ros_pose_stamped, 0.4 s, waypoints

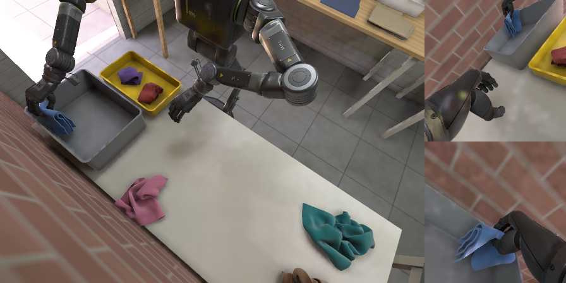R 716 -276 144, 38 1 -92, 92 1 38, 5, tips 11 42 122, 20 61 125, 4 63 125, -13 58 122, -27 58 109. L 374 139 147, 13 -6 -99, -91 38 -15, 50, tips 15 -14 124, 21 -79 125, 4 -79 125, -13 -80 122, -27 -82 110. Base. Camera 709 492 892, -38 -20 -90, -60 80 7
right_pose: {position: {x: 0.7164, y: -0.2762, z: 0.1438}, orientation: {x: 0.689, y: 0.698, z: 0.139, w: 0.138}}
right_gripper: {position: 0.0047}
right_thumb: {thumb_x: 0.0114, thumb_y: 0.0420, thumb_z: 0.1215}
right_index: {index_x: 0.0197, index_y: 0.0608, index_z: 0.1251}
right_middle: {middle_x: 0.0044, middle_y: 0.0626, middle_z: 0.1253}
right_ring: {ring_x: -0.0131, ring_y: 0.0581, ring_z: 0.1220}
right_little: {little_x: -0.0274, little_y: 0.0581, little_z: 0.1092}
left_pose: {position: {x: 0.3739, y: 0.1393, z: 0.1475}, orientation: {x: -0.553, y: 0.830, z: -0.062, w: 0.040}}
left_gripper: {position: 0.0498}
left_thumb: {thumb_x: 0.0146, thumb_y: -0.0144, thumb_z: 0.1241}
left_index: {index_x: 0.0214, index_y: -0.0792, index_z: 0.1252}
left_middle: {middle_x: 0.0036, middle_y: -0.0793, middle_z: 0.1251}
left_ring: {ring_x: -0.0129, ring_y: -0.0797, ring_z: 0.1216}
left_little: {little_x: -0.0271, little_y: -0.0818, little_z: 0.1095}
base: {forward: 0.0000, left: 0.0000, turn_left: 0.000}

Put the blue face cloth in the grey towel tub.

right_pose: {position: {x: 0.7147, y: -0.2762, z: 0.1056}, orientation: {x: 0.692, y: 0.695, z: 0.136, w: 0.135}}
right_gripper: {position: 0.0000}
right_thumb: {thumb_x: 0.0190, thumb_y: 0.0674, thumb_z: 0.1087}
right_index: {index_x: 0.0202, index_y: 0.0436, index_z: 0.1179}
right_middle: {middle_x: 0.0047, middle_y: 0.0523, middle_z: 0.1208}
right_ring: {ring_x: -0.0128, ring_y: 0.0562, ring_z: 0.1213}
left_pose: {position: {x: 0.3738, y: 0.1393, z: 0.1478}, orientation: {x: -0.553, y: 0.830, z: -0.063, w: 0.040}}
left_gripper: {position: 0.0500}
left_thumb: {thumb_x: 0.0147, thumb_y: -0.0142, thumb_z: 0.1241}
left_index: {index_x: 0.0213, index_y: -0.0794, index_z: 0.1252}
left_middle: {middle_x: 0.0037, middle_y: -0.0794, middle_z: 0.1251}
left_ring: {ring_x: -0.0128, ring_y: -0.0799, ring_z: 0.1216}
left_little: {little_x: -0.0271, little_y: -0.0819, little_z: 0.1095}
